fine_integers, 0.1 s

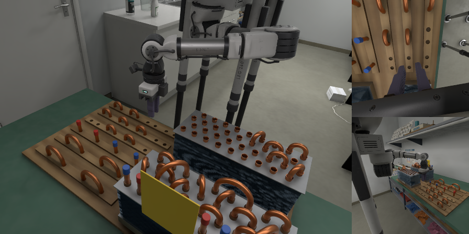R 607 22 142, 0 0 -100, -98 -20 0, 22. Base. Camera 1113 415 596, -69 -41 -59, -55 83 7
60650,2184,14211,-24280,19905,37,2170,0,0,0

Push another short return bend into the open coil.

61129,-1536,11239,-23003,21368,34,2170,6,-2,0
